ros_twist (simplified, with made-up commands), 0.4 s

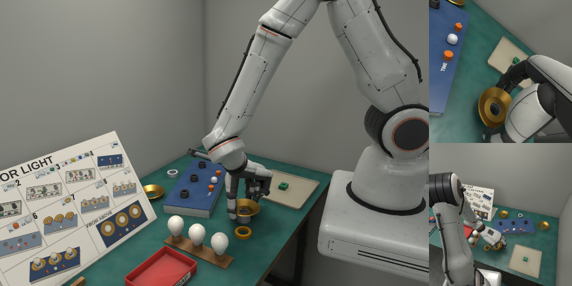R 423 -20 50, -1 -2 -100, -18 -98 2, 89, tips 22 11 177, 34 121 178, 9 122 178, -14 59 83, -31 58 75. Base. Camera 151 775 594, 39 -84 -37, -91 -41 -1

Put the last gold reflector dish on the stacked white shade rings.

twist: {linear: {x: 0.000, y: 0.000, z: -0.002}, angular: {x: 0.00, y: 0.00, z: 0.00}}
gripper: {position: 0.092}
thumb: {thumb_x: 0.000, thumb_y: -0.019, thumb_z: 0.000}
index: {index_x: 0.000, index_y: 0.010, index_z: 0.000}
middle: {middle_x: 0.000, middle_y: 0.012, middle_z: 0.000}
ring: {ring_x: 0.000, ring_y: 0.000, ring_z: 0.000}
little: {little_x: 0.000, little_y: 0.000, little_z: 0.000}
cmd_vel: {linear: {x: 0.000, y: 0.000}, angular: {z: 0.000}}
